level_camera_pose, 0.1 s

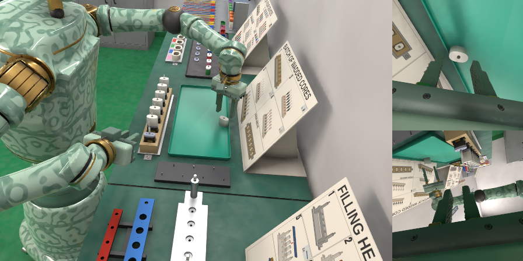R -141 512 640, 31 33 89, -94 -1 33, 18. L 136 614 932, 0 100 0, -78 0 63, 46. Base. Camera 678, 3 60 80, 100 -5 0
R465628410531533589406499533018 L534653483500600500422500563046 B500500500

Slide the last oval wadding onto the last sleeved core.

L534655483500600500423500564046
